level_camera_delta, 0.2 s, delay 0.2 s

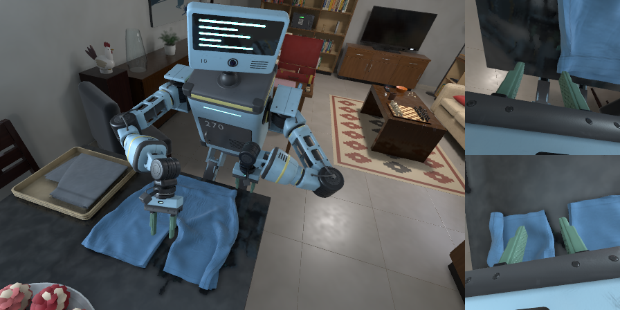R -161 687 468, 1 85 -52, -97 12 19, 52. L 127 750 762, 4 99 11, -95 0 31, 56. Base. Camera 1610, 6 60 80, 100 -10 0

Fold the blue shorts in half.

R576521482488500495500 L481500508498500500500 B500500500
